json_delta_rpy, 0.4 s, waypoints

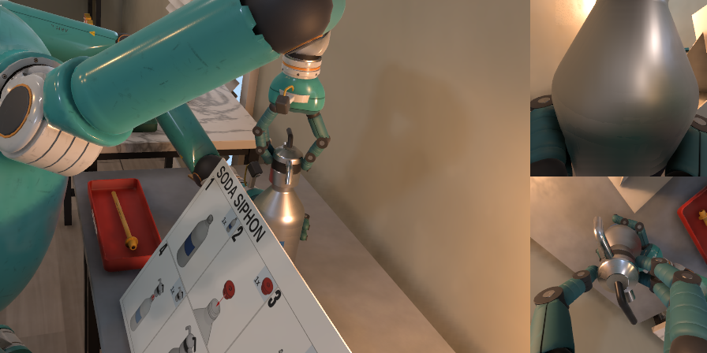R 420 -306 249, 2 -2 -100, -46 89 -3, 46, tips 0 -34 146, 12 29 146, -12 30 146. L 421 -337 109, -7 -100 -4, -100 7 1, 68, tips 0 50 145, 12 -35 145, -12 -36 146. Base. Camera -243 -840 646, 67 58 -46, 70 -70 15

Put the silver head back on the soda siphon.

{"right": {"position": {"x": 0.6, "y": -0.8, "z": 3.9}, "rotation": {"roll": -0.1, "pitch": -0.4, "yaw": -0.6}, "grip": 0.51, "thumb": {"thumb_x": 0.0, "thumb_y": -7.9, "thumb_z": 0.0}, "index": {"index_x": 0.0, "index_y": 13.3, "index_z": -0.2}, "middle": {"middle_x": 0.0, "middle_y": 9.8, "middle_z": 0.8}}, "left": {"position": {"x": -0.7, "y": -0.6, "z": 0.0}, "rotation": {"roll": 0.1, "pitch": 0.0, "yaw": 0.1}, "grip": 0.42, "thumb": {"thumb_x": 0.0, "thumb_y": -23.4, "thumb_z": -1.0}, "index": {"index_x": 0.0, "index_y": 23.0, "index_z": -5.1}, "middle": {"middle_x": 0.0, "middle_y": 23.1, "middle_z": -5.2}}}
